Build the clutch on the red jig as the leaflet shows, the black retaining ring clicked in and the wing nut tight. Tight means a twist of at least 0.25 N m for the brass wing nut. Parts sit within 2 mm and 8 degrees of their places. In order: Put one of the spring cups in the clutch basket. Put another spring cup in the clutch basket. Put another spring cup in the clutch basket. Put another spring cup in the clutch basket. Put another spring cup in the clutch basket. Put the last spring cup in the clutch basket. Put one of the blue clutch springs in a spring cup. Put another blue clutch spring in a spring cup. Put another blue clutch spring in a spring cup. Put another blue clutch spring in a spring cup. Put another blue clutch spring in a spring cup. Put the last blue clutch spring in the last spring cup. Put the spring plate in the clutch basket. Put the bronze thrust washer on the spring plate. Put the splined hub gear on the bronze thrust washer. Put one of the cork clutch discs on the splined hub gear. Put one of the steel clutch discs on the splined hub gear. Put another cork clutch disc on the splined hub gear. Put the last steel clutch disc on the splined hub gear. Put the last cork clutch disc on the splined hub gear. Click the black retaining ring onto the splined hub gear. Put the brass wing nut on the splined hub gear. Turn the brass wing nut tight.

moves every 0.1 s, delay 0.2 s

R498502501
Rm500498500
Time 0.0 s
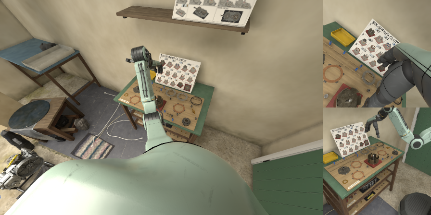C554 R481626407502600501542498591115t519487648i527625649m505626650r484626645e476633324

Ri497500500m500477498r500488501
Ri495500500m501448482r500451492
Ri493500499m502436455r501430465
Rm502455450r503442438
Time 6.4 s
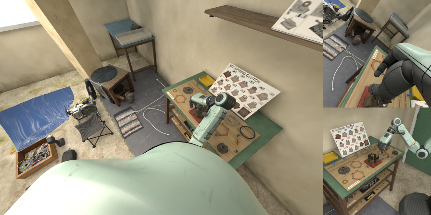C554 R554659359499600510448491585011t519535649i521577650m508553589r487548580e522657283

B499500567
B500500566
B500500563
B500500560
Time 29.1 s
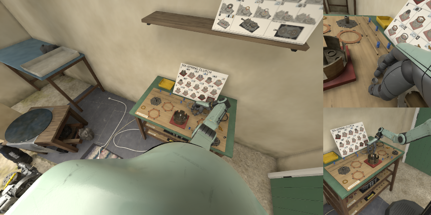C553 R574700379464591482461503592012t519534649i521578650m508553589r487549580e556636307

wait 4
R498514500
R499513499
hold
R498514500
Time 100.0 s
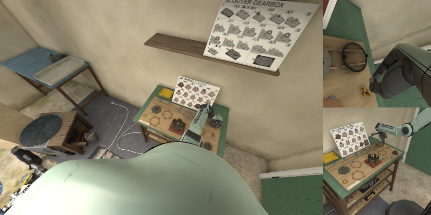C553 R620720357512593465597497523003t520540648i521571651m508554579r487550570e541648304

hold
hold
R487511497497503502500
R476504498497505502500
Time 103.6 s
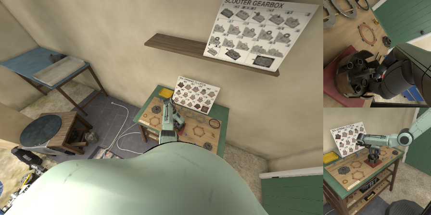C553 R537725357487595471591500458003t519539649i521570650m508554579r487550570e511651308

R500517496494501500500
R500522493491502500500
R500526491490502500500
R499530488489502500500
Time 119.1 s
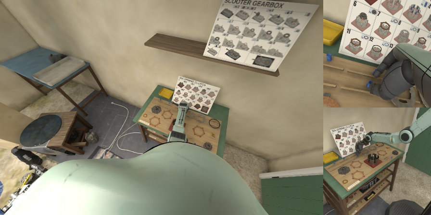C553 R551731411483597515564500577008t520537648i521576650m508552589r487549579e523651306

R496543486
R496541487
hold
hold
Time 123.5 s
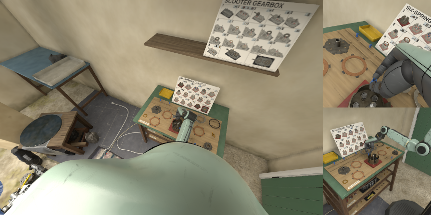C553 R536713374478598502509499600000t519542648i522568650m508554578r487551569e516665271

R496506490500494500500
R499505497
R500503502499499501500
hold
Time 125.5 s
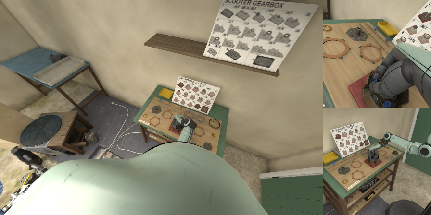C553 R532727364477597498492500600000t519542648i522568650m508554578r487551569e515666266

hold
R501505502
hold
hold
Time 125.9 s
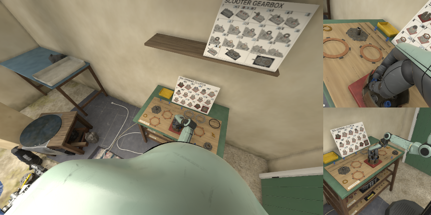C553 R532727364477597498492500600000t520542648i522568650m508554578r487551569e515666266

hold
Rt500503499i501496499
Rt500501500i500499500
Rt500499500i500501500
hold
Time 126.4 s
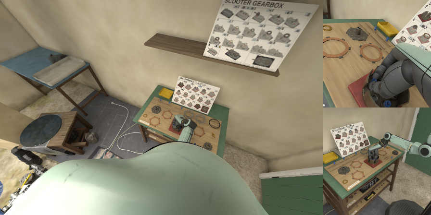C553 R533728364477597498492500600001t520541648i522569651m508554578r487551569e515666266

Rt500499500i500501500
Rt500499500
Rt500496500i499504500
hold
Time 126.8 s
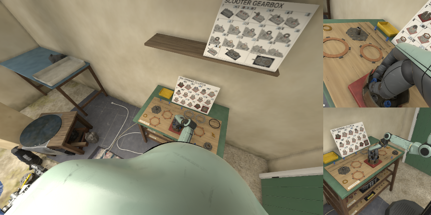C553 R533728364477597498492500600003t520540649i522570651m508554578r487551569e515666266

Rt500498500i499504500m500500502r500499503
Rt500501500m500499506r500499506
Rm500500505r500498508
Rm500502505r500499506
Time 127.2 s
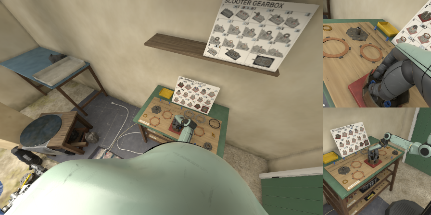C553 R533728364477597498492500600008t520537649i521574651m508553580r487550571e515666266

R500502502m500501505r500499504
R500498502
R501492502m500499503
R503485501r500500501
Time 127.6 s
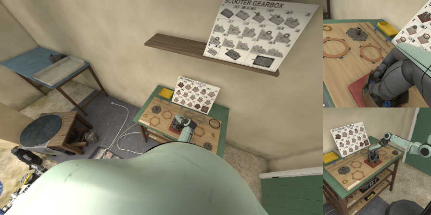C553 R533727364478597498492500600008t520538649i521575651m508554586r487549578e515666266

R506481498500498500500m500499501
R510479494500496500500m500499501
R517482489499493500500
R525489482499490500500
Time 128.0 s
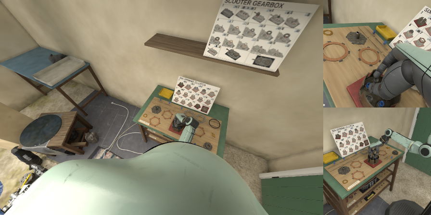C553 R534718363478598498490500600007t520538649i521575651m508553589r487548579e515666265

R532499477499487500500
R536510473499484501500
R539517471499482501500
R539520471499481500500
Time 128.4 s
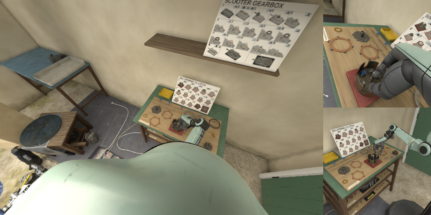C553 R544714354479598495477500597006t520538649i521575651m508552589r487548579e518666267

R540520471499482500500
R540520471499482500500
R538520472499483499500
R534520475499486499500
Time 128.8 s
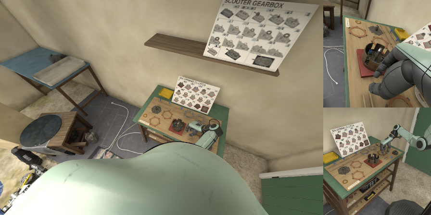C553 R563721338480597489449499586006t520538649i521575651m508552589r487548579e529663271

R528518480499489500500
R522516486499492500500
R515512492499495499500
R508507498
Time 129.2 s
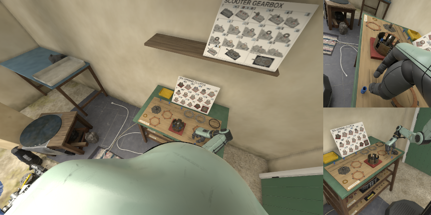C553 R576728327483597485433499574006t520538649i521575651m508552589r487548579e541659275

hold
hold
hold
hold
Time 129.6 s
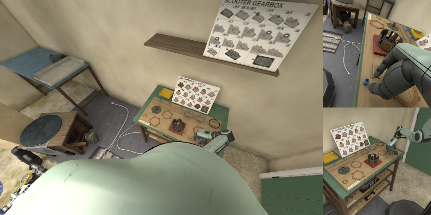C553 R579730325484597484431500572006t520538649i521575651m508552589r487548579e544657276

hold
hold
R502503503
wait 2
R498504499t499499500
R494505496i500501499
R493509496
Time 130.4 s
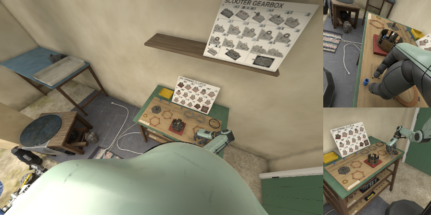C553 R579730325484597484431500572006t520538649i521575651m508552589r487548579e544657276

R496512498t500499500
R498514500
R501513502
R502511502
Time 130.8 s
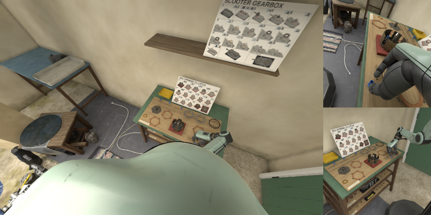C553 R576732323484597484431500572008t519537649i521575650m508552589r487548579e542659274

R502509502
hold
hold
hold
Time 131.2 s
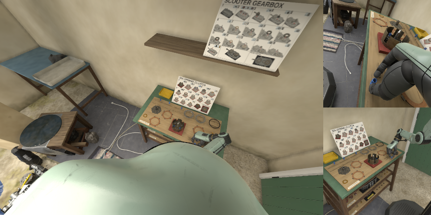C553 R575736322484597484431500572008t519536649i521576650m508552589r487548579e542659275

hold
R502504503t500502500
Rt500505500i500497500
Rt500505500
Rt500505500i500497500
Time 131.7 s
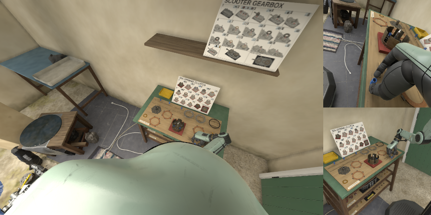C553 R575736322484597484431500572008t519537649i521576650m508552589r487548579e542659275

Rt500504500i500496500
hold
Rt500500499i500501500
Rt500504499i500498499m500500499r500500499
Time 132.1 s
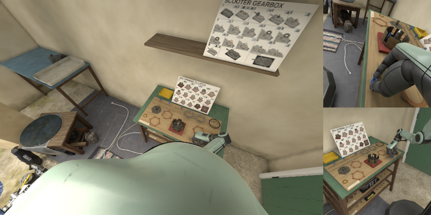C553 R575736322484597484431500572000t519543649i521572650m508552589r487548579e542659275

Rt501507498i501495498m500500496r500500496
Rt501506498
Rm500500496r500500496
Rm500500496r500500497
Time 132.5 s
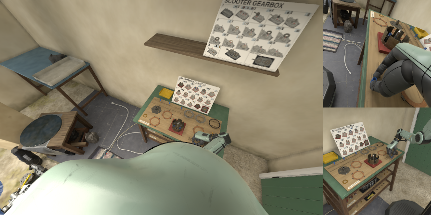C553 R575736322484597484431500572000t520544648i521571650m508552587r487548577e542659275

R501503502m500500496r500500497
R500499503500499500500m500500496r500501497
R498495505
R495491508500499500500m500501497r500501498
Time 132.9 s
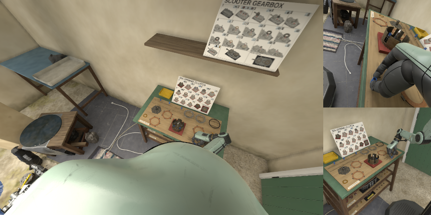C553 R575736322484597484430500572000t520544648i522571650m508553582r487548573e542659275

R491488511500498501500
R487487515500496501500r500501498
R483487519500495500500
R479486523500495500500
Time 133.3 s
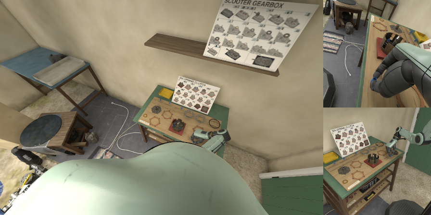C553 R572730326485597484428500570000t520544648i522571650m508554579r487550570e540660275

R476484526500494501500
R472483528500492501500
R469483531500491501500
R467486534500491501500
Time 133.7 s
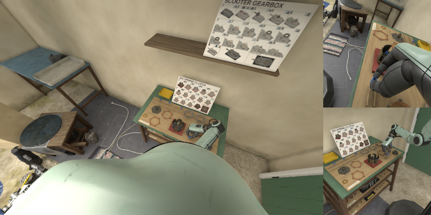C553 R561721335487598483422500562000t520544648i522571650m508554578r487550569e536660278

R466489536500491501500
R468496533500491501500
R473502529500493501500
R479505524501495501500
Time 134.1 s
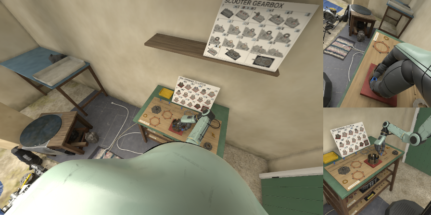C553 R546714349489597480413501550000t520544648i522571650m508554578r487550569e533659285

R485507518501497501500
R493506511
hold
hold
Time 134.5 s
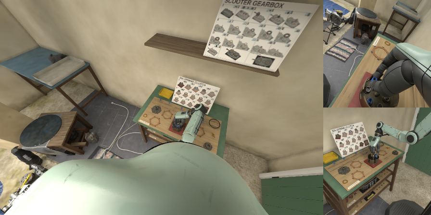C553 R537715357491597479410500544000t520544648i522571650m508554578r487550569e531656292

hold
R502509504
R503514504
R503518504
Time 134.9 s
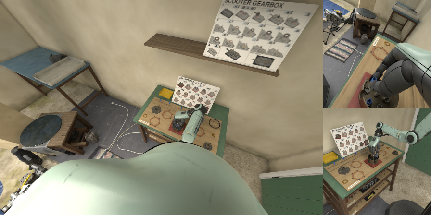C553 R537715357490598480410500544000t520544648i522571650m508554578r487550569e531656293

R502520504
R501520503
R501520503
R501519503
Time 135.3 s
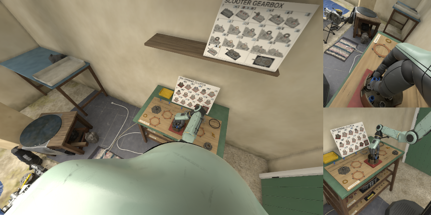C553 R538722357490597480410500544000t520544648i522571650m508554578r487550569e532656293

R500518503499500501500
R499517501
R499514501
R499511501
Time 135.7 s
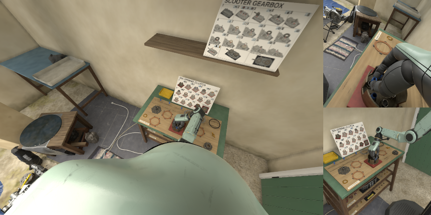C553 R538726357490598480410500544000t520544648i522571650m508554578r487550569e533655295

Rt500503500
Rt500504500i501495499
R501507503t500504499i500496499
Rt500503499i500497499
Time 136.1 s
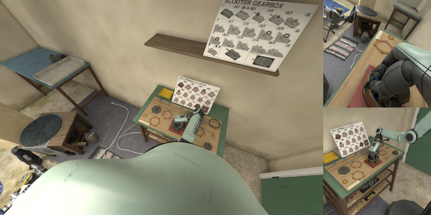C553 R538728357490598480410500544000t520543648i522571649m508554578r487550569e533655295

Rt500501500i500499500
Rt500499500i500501500
hold
Rt500499500i500501500
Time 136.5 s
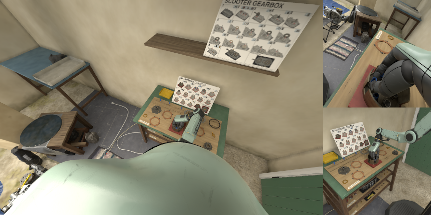C553 R538728357490598480410500544001t520543649i521571650m508554578r487551569e533655295

Rt500499500i500501500
Rt500498500i500502500
Ri500501500
hold
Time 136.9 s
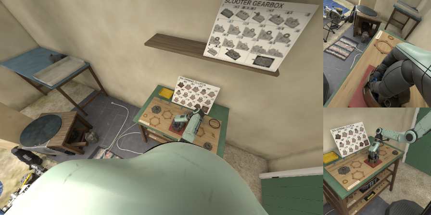C553 R537728357490598480410500544003t519541649i521573650m508554578r487551569e533655295

Ri500498500
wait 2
R502506503499500500500
R502501504
R502495504
R502489505500500500500t500499500i500501500m500500502r500499502
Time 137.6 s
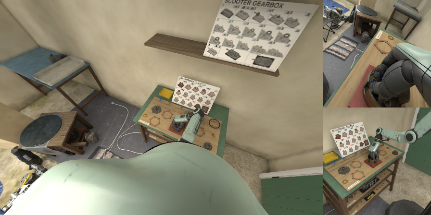C553 R538728357490598480410500543003t519540649i522572650m508554578r487551569e533655295

R502485507t500498500i499502500m500499506r500498506
R502480511501500500500t500498500m500500505r500499507
R504478515502500499500m499502505r500499507
R506478521503500499500i500501500m499501504r500500505
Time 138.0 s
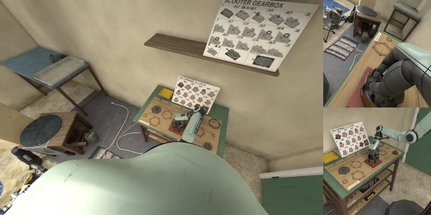C553 R538722358491598480410500544004t519539649i521573650m508553581r487549571e532655294

R508478526505500498500
R510477532506500497500m500500502
R511476537507500497500m500500502
R512476539508500496500m500499502
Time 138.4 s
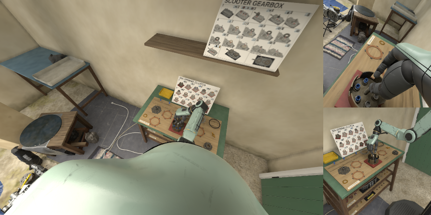C553 R540710365493599486410500543007t519538649i521575650m508554586r487549579e533654297

R512477539509500496500
R512478539510500496500m500499501
R512479539509500496500
R512480539509500496500
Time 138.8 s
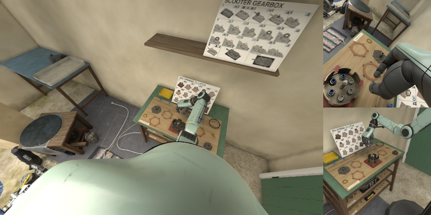C553 R545699379499600497410501543007t519538649i521575650m508553589r487549579e536648305

R512483540509500497500
R511488540508500497500
R511492539507501497500
R510498535505501498500
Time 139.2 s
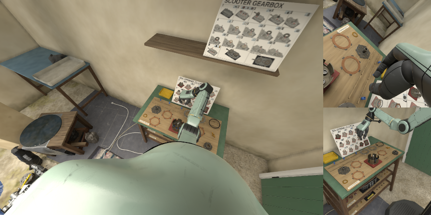C553 R551685398507599515410500543006t519538649i521575650m508553589r487549579e539641313

R508505531504500498500
R506512524502500499500
R503517517499500501500
R501520508497500502500
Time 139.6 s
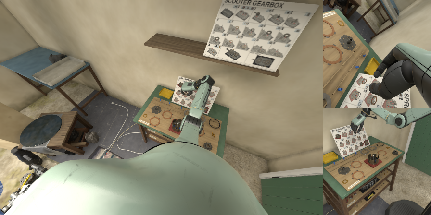C553 R556676414514595528410500544006t519538649i521575650m508553589r487549579e542633321

hold
R498524499
hold
hold
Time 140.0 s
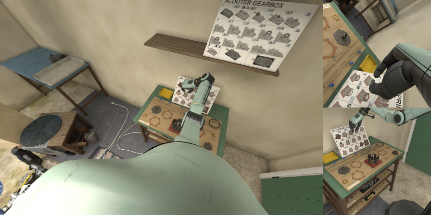C553 R558674419515594531410500544006t519538649i521575650m508553589r487549579e543630323

R498523500
R498527500e494530480
R498533500e494537480
R498538499e495541480
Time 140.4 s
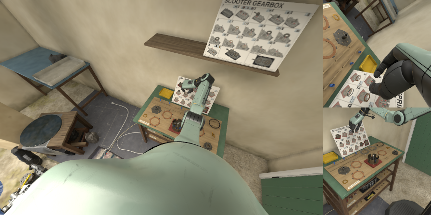C553 R558675419515594531410500544006t519538649i521575650m508553589r487549579e543630323

R499540501496500502500e495542480
R499543501e495543480
R499544501e495543480
R499541500e495543481
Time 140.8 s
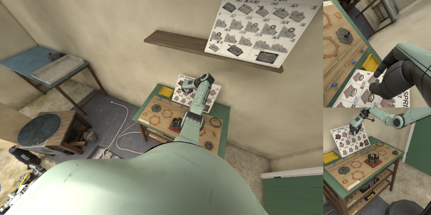C553 R558675419515594531410500544006t519538649i521575650m508553589r487549579e542630323

R499539500e495543481
R498539501497500502500e495543481
R498536501e495542481
R499535501e495540482
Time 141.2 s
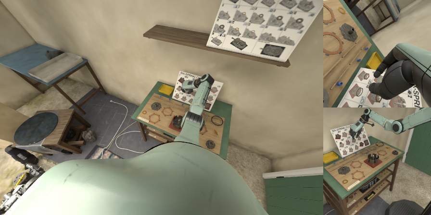C553 R558676419515594531410500544006t519538649i521575650m508553589r487549579e542630323

R499534501e495540482
R500534502e495540482
R500534502e495540483
R500533502e495540483
